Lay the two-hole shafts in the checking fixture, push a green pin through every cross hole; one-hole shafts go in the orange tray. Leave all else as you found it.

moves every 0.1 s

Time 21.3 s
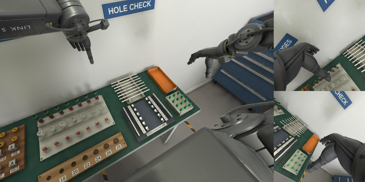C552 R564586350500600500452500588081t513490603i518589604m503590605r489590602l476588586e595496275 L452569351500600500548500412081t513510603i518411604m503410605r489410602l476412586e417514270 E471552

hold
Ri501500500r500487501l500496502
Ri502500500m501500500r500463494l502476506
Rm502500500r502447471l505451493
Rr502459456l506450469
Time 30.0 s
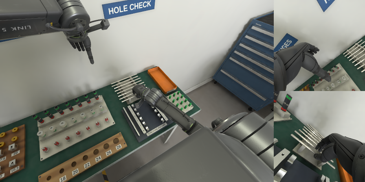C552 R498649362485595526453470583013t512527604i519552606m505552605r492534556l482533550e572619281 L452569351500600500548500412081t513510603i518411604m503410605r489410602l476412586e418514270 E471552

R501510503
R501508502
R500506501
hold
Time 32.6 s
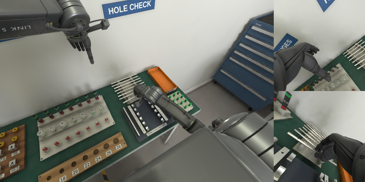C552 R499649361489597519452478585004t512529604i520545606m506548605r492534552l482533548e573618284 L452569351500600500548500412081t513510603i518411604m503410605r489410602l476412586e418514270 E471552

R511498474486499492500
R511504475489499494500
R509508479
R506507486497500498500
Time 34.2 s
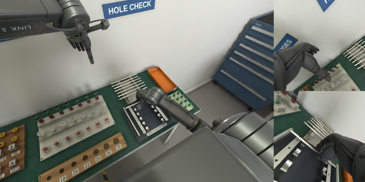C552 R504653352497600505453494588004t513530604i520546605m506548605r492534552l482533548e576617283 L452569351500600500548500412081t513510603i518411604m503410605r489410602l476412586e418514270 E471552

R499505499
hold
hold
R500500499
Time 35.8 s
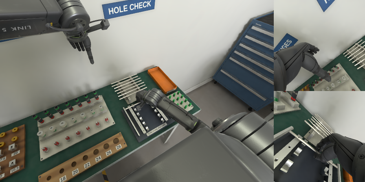C552 R504654352498600506453494588011t513527604i520550606m506551605r492534552l482533548e575617283 L452569351500600500548500412081t513510603i518411604m503410605r489410602l476412586e418514270 E471552

Ri500503499
R500498498r500500502l500500501
R500495498l500500501
R499490499501500501500
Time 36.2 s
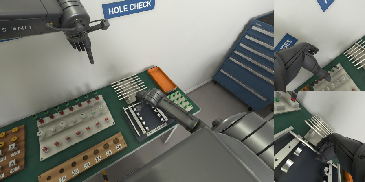C552 R504654352498600506453494588013t513527604i520552605m506552605r492534555l482533549e575617283 L452569351500600500548500412081t513510603i518411604m503410605r489410602l476412586e418514270 E471552

R498483502504499503500
R495478506508499505500
R490479514512498507500
R485483522514498508500
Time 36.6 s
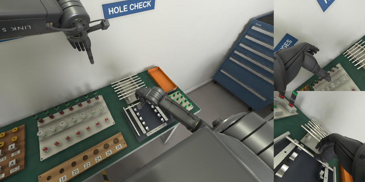C552 R503648354493599512453486587013t513527604i520552605m506552605r492534555l482533549e576617283 L452569351500600500548500412081t513510603i518411604m503410605r489410602l476412586e418514270 E471552

R481491529512498507500
R480497530509499505500
R483501525
R488502518
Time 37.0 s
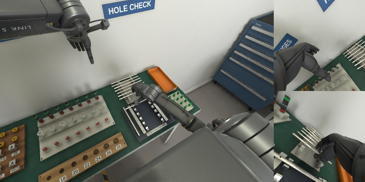C552 R496646364487596523453474584013t513527604i520552605m506552605r492534555l482533549e571618286 L452569351500600500548500412081t513510603i518411604m503410605r489410602l476412586e418514270 E471552

R493501510
hold
hold
hold
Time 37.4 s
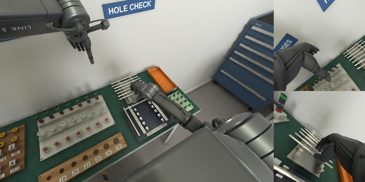C552 R495647367486596524453473584013t513527604i520552605m506552605r492534555l482533549e569618288 L452569351500600500548500412081t513510603i518411604m503410605r489410602l476412586e418514270 E471552

hold
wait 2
R500501499
R499504499
R499507500
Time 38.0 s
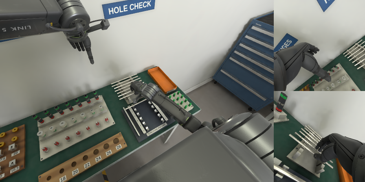C552 R495648367486596524453473584013t513527604i520552605m506552605r492534555l482533549e569618288 L452569351500600500548500412081t513510603i518411604m503410605r489410602l476412586e418514270 E471552

R498510501
R498511502
R498511502
R499508501
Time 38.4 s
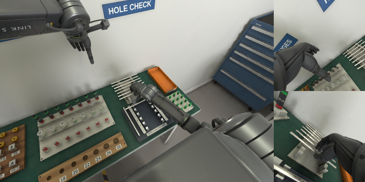C552 R494651368486596524453473584013t513527604i520552605m506552605r492534555l482533549e567619287 L452569351500600500548500412081t513510603i518411604m503410605r489410602l476412586e418514270 E471552

R499505500
hold
hold
R500500499
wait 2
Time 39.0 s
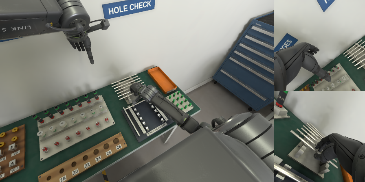C552 R494653368486596524453473584013t513527604i520552605m506552605r492534555l482533549e567619287 L452569351500600500548500412081t513510603i518411604m503410605r489410602l476412586e418514270 E471552

hold
Rt500504500i499497500m500495500
hold
Ri500497500m500495500
Rt500503500i500497500m500499500
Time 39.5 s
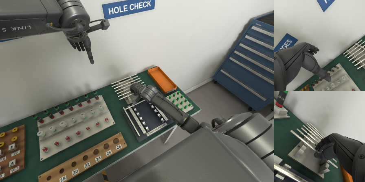C552 R494653368486596524453473584006t513530604i520549605m506548606r492534555l482533549e567619287 L452569351500600500548500412081t513510603i518411604m503410605r489410602l476412586e418514270 E471552

Rt500503501i500497501
Rt500502500i500496500
Rt500499500i500495500
Rt500504499i500498499m499497499
Rt500504499i499499499r500500499l501500499
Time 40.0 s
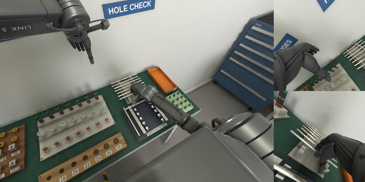C552 R494653368486596524453473584005t513530605i521547606m505548606r492534555l482533549e567619287 L452569351500600500548500412081t513510603i518411604m503410605r489410602l476412586e418514270 E471552

Rr500500498
Rm500498499l500500498
Rr500500498
hold
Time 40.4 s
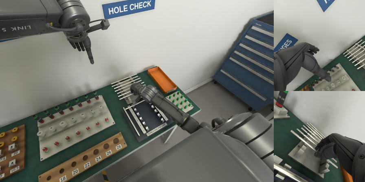C552 R494653368486596524453473584004t513531605i520548605m505548605r492534553l482533548e567619287 L452569351500600500548500412081t513510603i518411604m503410605r489410602l476412586e418514270 E471552

R500497498
R500494497
R502488495501500501500
R506485488504500502500
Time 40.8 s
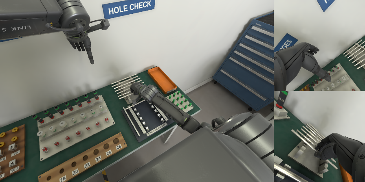C552 R494651367486596524453472584004t513531605i520548605m505548605r492534552l482533547e567619287 L452569351500600500548500412081t513510603i518411604m503410605r489410602l476412586e418514270 E471552

R513484477507500504500
R520487464509500505500
R527492453511500506500
R530498449511500506500
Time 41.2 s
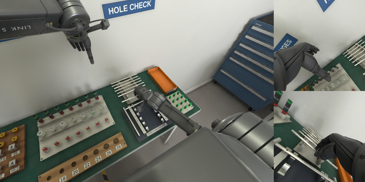C552 R501647357481592533455462580004t513531605i520548605m505548605r492534552l482533547e575619276 L452569351500600500548500412081t513510603i518411604m503410605r489410602l476412586e418514270 E471552

R528505452509500505500
R522508461506500503500
R515510473
R508508485
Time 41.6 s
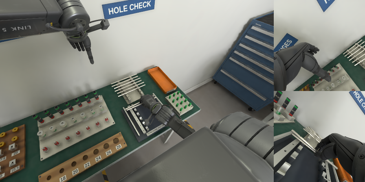C552 R508649346477589539456455578004t513531605i520548605m505548605r492534552l482533547e581617259 L452569352500600500548500412081t513510603i518411604m503410605r489410602l476412586e418514270 E471552

hold
hold
R500500498
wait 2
R500500498
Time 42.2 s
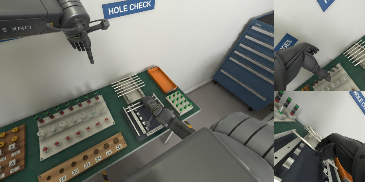C552 R508650345477589539456455578004t513531605i520548605m505548605r492534552l482533547e582617257 L452569352500600500548500412081t513510603i518411604m503410605r489410602l476412586e418514270 E471552

R500502499
R500505499500500499500
R500507499500500498500
R500508499
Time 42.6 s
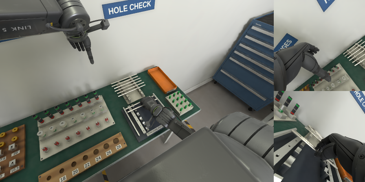C552 R508652345478589539456455578004t513531605i520548605m505548605r492534552l482533547e581617256 L452569352500600500548500412081t513510603i518411604m503410605r489410602l476412586e418514270 E471552

R500507499
R500505499
R500503498
hold
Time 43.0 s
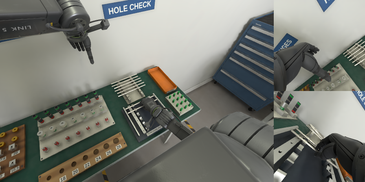C552 R508654345479590539455456578004t513531605i520548605m505548605r492534552l482533547e580618256 L452569352500600500548500412081t513510603i518411604m503410605r489410602l476412586e418514270 E471552

hold
R499500499
hold
hold
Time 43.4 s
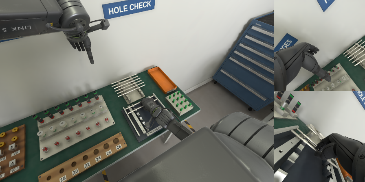C552 R508654345479590539455456578004t513532605i520548605m505548605r492534552l482533547e580618256 L452569352500600500548500412081t513510603i518411604m503410605r489410602l476412586e418514270 E471552

hold
Rt500502500m500499500
Rt500501500i500500501m500499500
Rt500499500i500501500m500501500
Rt500498500i500502500m500502500
Rt500497499i500503499m500503499
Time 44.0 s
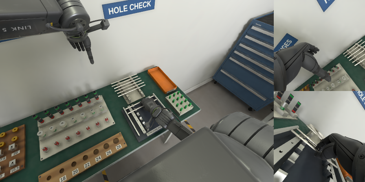C552 R508654345479590539455456578006t513531605i520549606m505549606r492534552l482533547e580618256 L452569352500600500548500412081t513510603i518411604m503410605r489410602l476412586e418514270 E471552

Rt500497500i500503500m500503500
Rt500496500i500502500m500502500r500500501l500500501
Rr500500502
Rt500499500
Rr500500502l500500501
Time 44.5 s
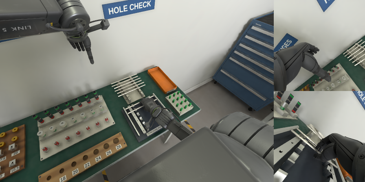C552 R508654345479590539455456578013t513526605i520552606m505552606r492534554l482533548e580618256 L452569352500600500548500412081t513510603i518411604m503410605r489410602l476412586e418514270 E471552

R501496498
R501492497499500500500l501500501
R499486500498500499500
R495480507495500498500l501500501
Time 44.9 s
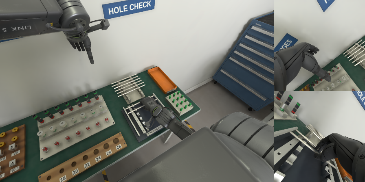C552 R509653345479590538455456578013t513527605i520552606m505552606r492534555l482533549e581617257 L452569352500600500548500412081t513510603i518411604m503410605r489410602l476412586e418514270 E471552

R488478519493500496500l500500501e502499545
R480481534490500495500e491501563
R474486546488500494500
R471490553488500494500
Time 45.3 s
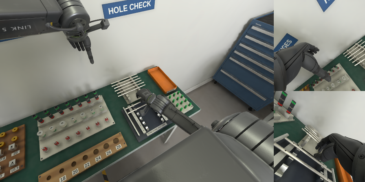C552 R502647355484595528453468582013t513527605i520552606m505552606r492534555l482533550e579617273 L452569352500600500548500412081t513510603i518411604m503410605r489410602l476412586e418514270 E471552

R471494552490500495500
R473497547493500496500
R478500537
R484502525498500499500
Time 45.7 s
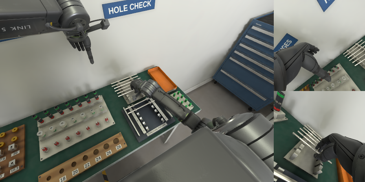C552 R494646370489597520452477585013t513527605i520552606m505552606r492534555l482533550e568617291 L452569351500600500548500412081t513510603i518411604m503410605r489410602l476412586e418514270 E471552

R490502515
hold
hold
hold
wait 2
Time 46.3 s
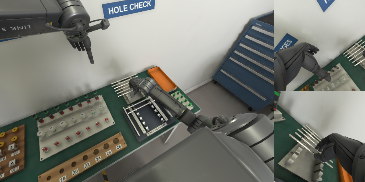C552 R493647373488597519452477585013t513527605i520552606m505552606r492534555l482533550e565616294 L452569351500600500548500412081t513510603i518411604m503410605r489410602l476412586e418514270 E471552

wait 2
R500501499
R499503499
R499507500
R498510501
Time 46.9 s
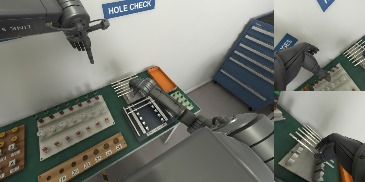C552 R492649373488597519452478585013t513527605i520552606m505552606r492534555l482533550e565617294 L452569351500600500548500412081t513510603i518411604m503410605r489410602l476412586e418514270 E471552

R498511501
R498510501
R499508500
R499505500
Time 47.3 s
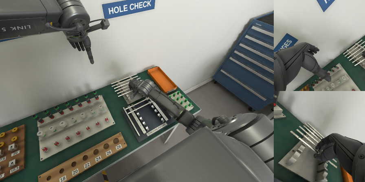C552 R492652374488597519452477585013t513527605i520552606m505552606r492534555l482533550e563617294 L452569351500600500548500412081t513510603i518411604m503410605r489410602l476412586e418514270 E471552

hold
R499501499
hold
hold
Rt500506500i500494500m500495500
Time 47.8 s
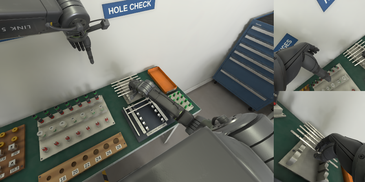C552 R492653374488597519452477585012t513527605i520552606m505552605r492534555l482533550e563617294 L452569351500600500548500412081t513510603i518411604m503410605r489410602l476412586e418514270 E471552

hold
Rt500506500i500494500m500494500
Rt500506500i500495500m500494500
Rt500504499i500497499m500498499l500500499
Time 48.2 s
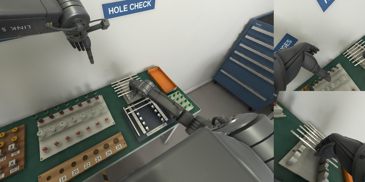C552 R492653374488597519452477585003t513531606i520547607m505547607r492534555l482533550e563617294 L452569351500600500548500412081t513510603i518411604m503410605r489410602l476412586e418514270 E471552

Rr500500498
Ri499498498l500500498
Rr500500498
R500498499
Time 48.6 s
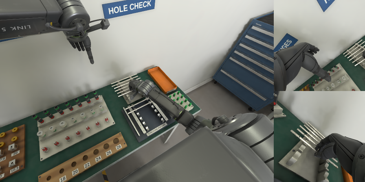C552 R492653374488597519452477585003t512531605i520547605m505547606r492534553l482533548e563617294 L452569351500600500548500412081t513510603i518411604m503410605r489410602l476412586e418514270 E471552

R500496499
R501492499
R503486498499500499500
R508482499497502498500
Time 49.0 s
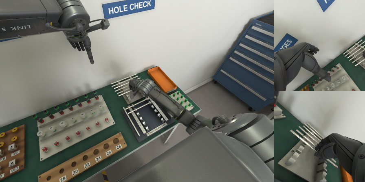C552 R492650374489598519452478585003t512531605i520547605m505547606r492534553l482533548e564617294 L452569351500600500548500412081t513510603i518411604m503410605r489410602l476412586e418514270 E471552

R514478502495504497500
R521480506494509498500
R525485510495515499500
R528491514497520499500
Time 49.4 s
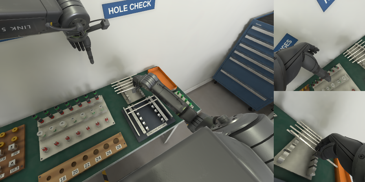C552 R499645376492599514461484591003t512531605i520547605m505547606r492534553l482533548e565615296 L452569351500600500548500412081t513510603i518411604m503410605r489410602l476412586e418514270 E471552

R529494516498523499500
R529495517499524500500
R529496517499524500500
R530496517500525500500t501504498r500500499l501500499
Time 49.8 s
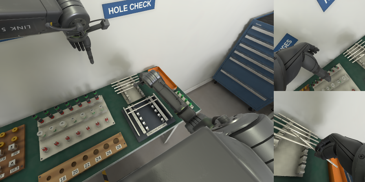C552 R509644382496599514486486598003t512531605i520547605m505547606r492534553l482533548e563616296 L452569351500600500548500412081t513510603i518411604m503410605r489410602l476412586e418514270 E471552

R530496518499525500500
R529497518499525500500
R529497518499525500500
R529498517499524500500
